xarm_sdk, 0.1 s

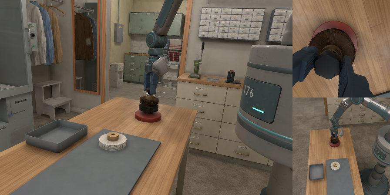R 371 -501 966, 0 0 -100, -48 88 0, 40. Base. Camera 486 474 1202, -9 -96 -26, -100 7 7
arm.set_servo_cartesian([370.8, -500.6, 966.2, 179.8, 0.1, -151.4])
arm.set_gripper_position(382)
base.move(0.0, 0.0, 0.0)

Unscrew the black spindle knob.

arm.set_servo_cartesian([364.3, -509.0, 968.5, 179.9, -0.3, -121.4])
arm.set_gripper_position(283)
base.move(0.0, 0.1, 0.0)
